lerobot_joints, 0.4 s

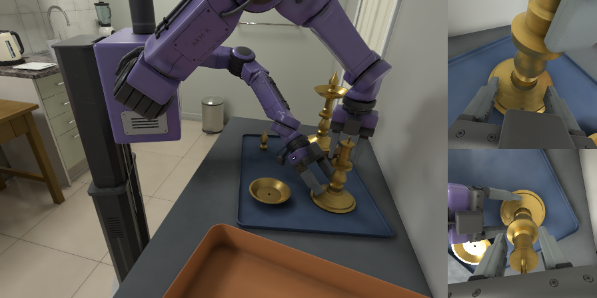R joints 141 18 15 93 -12 -64 162, 540 -251 1001, 0 0 -100, 81 -58 0, 48. L joints 83 -1 68 77 32 26 -127, 527 -227 889, 42 -70 -58, -85 -52 1, 72. Torso joints 770. Base. Camera 158 -784 1351, 11 86 -50, 99 -13 1
{"right_j1.pos": 141.3, "right_j2.pos": 17.9, "right_j3.pos": 14.6, "right_j4.pos": 93.4, "right_j5.pos": -11.8, "right_j6.pos": -63.5, "right_j7.pos": 161.5, "right_grip.pos": 51, "left_j1.pos": 82.9, "left_j2.pos": -0.7, "left_j3.pos": 68.5, "left_j4.pos": 77.1, "left_j5.pos": 32.3, "left_j6.pos": 25.7, "left_j7.pos": -126.9, "left_grip.pos": 77, "t1.pos": 769.8, "forward.pos": 0.0, "left.pos": 0.0, "turn_left.pos": 0.0}

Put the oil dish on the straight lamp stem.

{"right_j1.pos": 141.4, "right_j2.pos": 21.4, "right_j3.pos": 14.3, "right_j4.pos": 93.7, "right_j5.pos": -12.0, "right_j6.pos": -64.5, "right_j7.pos": 153.4, "right_grip.pos": 51, "left_j1.pos": 82.8, "left_j2.pos": -1.4, "left_j3.pos": 68.1, "left_j4.pos": 76.2, "left_j5.pos": 32.3, "left_j6.pos": 26.0, "left_j7.pos": -127.1, "left_grip.pos": 77, "t1.pos": 769.5, "forward.pos": 0.0, "left.pos": 0.0, "turn_left.pos": 0.0}
